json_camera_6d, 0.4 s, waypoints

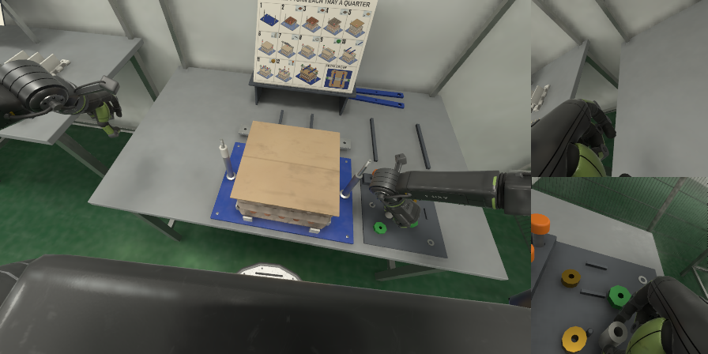R 426 117 691, 11 35 93, 87 43 -26, 12, tips 15 27 124, 15 65 125, 6 44 73, -10 40 66, -22 39 59. L -400 -143 572, 0 50 86, 24 84 -49, 28, tips 16 -17 106, 16 -76 107, 6 -44 75, -10 -40 67, -21 -39 60. Base. Camera 1413, 0 -51 -86
{"right": {"position": [0.426, 0.117, 0.691], "rotation": [0.490, -0.834, 0.254, 0.865, 0.430, -0.259], "gripper": 0.012, "thumb": [0.015, 0.027, 0.124], "index": [0.015, 0.065, 0.125], "middle": [0.006, 0.044, 0.073], "ring": [-0.010, 0.040, 0.066], "little": [-0.022, 0.039, 0.059]}, "left": {"position": [-0.400, -0.143, 0.572], "rotation": [0.970, -0.208, 0.127, 0.243, 0.838, -0.488], "gripper": 0.028, "thumb": [0.016, -0.017, 0.106], "index": [0.016, -0.076, 0.107], "middle": [0.006, -0.044, 0.075], "ring": [-0.010, -0.040, 0.067], "little": [-0.021, -0.039, 0.060]}, "base": [0.000, 0.000, 0.000]}

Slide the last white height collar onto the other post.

{"right": {"position": [0.426, 0.117, 0.691], "rotation": [0.490, -0.834, 0.254, 0.865, 0.430, -0.259], "gripper": 0.000, "thumb": [0.016, 0.035, 0.123], "index": [0.016, 0.057, 0.124], "middle": [0.007, 0.044, 0.072], "ring": [-0.010, 0.040, 0.064], "little": [-0.021, 0.039, 0.058]}, "left": {"position": [-0.400, -0.143, 0.572], "rotation": [0.970, -0.208, 0.126, 0.243, 0.838, -0.488], "gripper": 0.027, "thumb": [0.016, -0.017, 0.106], "index": [0.016, -0.076, 0.107], "middle": [0.006, -0.044, 0.075], "ring": [-0.010, -0.040, 0.067], "little": [-0.021, -0.039, 0.060]}, "base": [0.000, 0.000, 0.000]}
